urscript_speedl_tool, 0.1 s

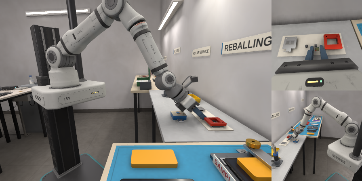R 279 236 534, 72 70 -1, 0 -1 -100, 21. Camera 1056, -1 21 98, 100 3 0

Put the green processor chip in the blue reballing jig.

speedl(in_tool([-0.001, 0.000, 0.000, 0.01, 0.04, 0.00]), a=5)
rq_move(213)
